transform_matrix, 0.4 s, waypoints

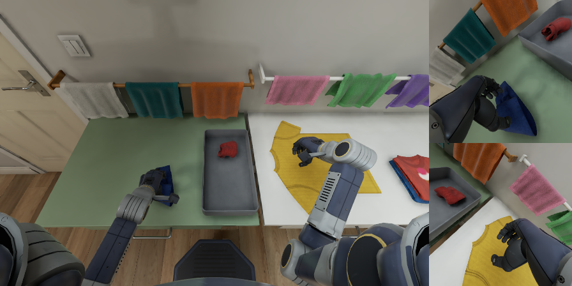R 443 -324 972, 0 0 -100, 100 9 0, 37, tips 15 21 124, 21 73 125, 4 73 125, -13 73 122, -28 76 109. L 371 214 872, 13 1 -99, -99 -7 -13, 58, tips 15 -11 124, 21 -83 125, 4 -83 126, -13 -84 122, -28 -86 109. Base. Head 0 55. Camera 104 0 1559, 57 0 -82, 0 -100 0
right matrix: -0.087 0.996 -0.001 0.443 0.996 0.087 -0.001 -0.324 0.000 -0.001 -1.000 0.972; gripper: 0.037; thumb: 0.015 0.021 0.124; index: 0.021 0.073 0.125; middle: 0.004 0.073 0.125; ring: -0.013 0.073 0.122; little: -0.028 0.076 0.109
left matrix: 0.072 -0.989 0.126 0.371 -0.997 -0.071 0.009 0.214 0.001 -0.126 -0.992 0.872; gripper: 0.058; thumb: 0.015 -0.011 0.124; index: 0.021 -0.083 0.125; middle: 0.004 -0.083 0.126; ring: -0.013 -0.084 0.122; little: -0.028 -0.086 0.109
base: 0.000 0.000 0.000
head: 0.000 0.961

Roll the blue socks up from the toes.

right matrix: -0.087 0.996 -0.001 0.443 0.996 0.087 0.000 -0.324 0.000 -0.001 -1.000 0.973; index: 0.021 0.072 0.125; little: -0.028 0.075 0.109
left matrix: 0.018 -0.993 0.114 0.359 -1.000 -0.018 -0.001 0.218 0.003 -0.114 -0.993 0.869; gripper: 0.071; thumb: 0.015 -0.002 0.124; index: 0.021 -0.091 0.125; middle: 0.004 -0.090 0.126; ring: -0.013 -0.091 0.122; little: -0.027 -0.091 0.108
